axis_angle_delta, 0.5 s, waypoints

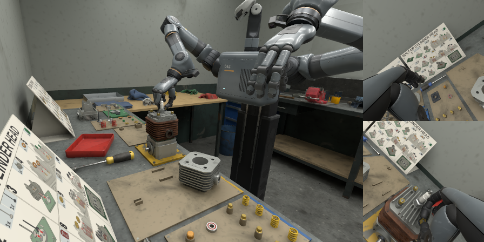R 513 -76 178, 1 -2 -100, 100 3 1, 0, tips 16 36 107, 25 56 109, 6 44 63, -13 42 57. L 540 371 326, 0 0 -100, -100 0 0, 96, tips 17 13 122, 29 -106 123, 6 -107 125, -18 -107 121. Base. Camera 976 585 379, -62 -73 -29, -77 64 4

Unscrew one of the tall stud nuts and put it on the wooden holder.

right position: 0.0 0.0 0.0; rotation: 0.03 0.03 -1.00 9.7; thumb: 0.1 0.1 0.0; index: 0.0 -0.1 -0.1; middle: 0.0 0.0 0.0; ring: 0.0 0.0 0.0
left position: 0.0 0.0 0.0; rotation: -0.30 -0.95 0.09 0.2; thumb: 0.0 0.0 0.0; index: 0.0 0.0 0.0; middle: 0.0 0.0 0.0; ring: 0.0 0.0 0.0
base: 0.0 0.0 0.0
